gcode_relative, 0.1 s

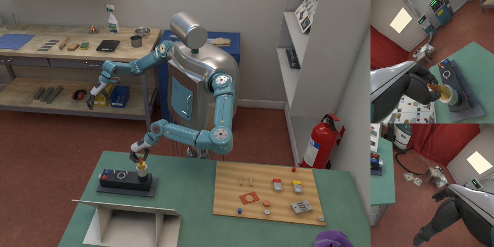R 472 -315 249, 0 0 -100, 100 0 0, 96, tips 15 -12 123, 21 106 124, 4 106 125. L 473 175 212, 0 0 -100, -90 43 0, 16, tips 15 -32 124, 24 -63 126, 6 -62 125. Base. Camera 866 1157 1283, -43 -64 -64, -83 56 -1

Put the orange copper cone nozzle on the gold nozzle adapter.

T2 G91 G1 X-0.2 Y0.0 Z-2.9 A0.0 B0.0 C0.0 S0.9
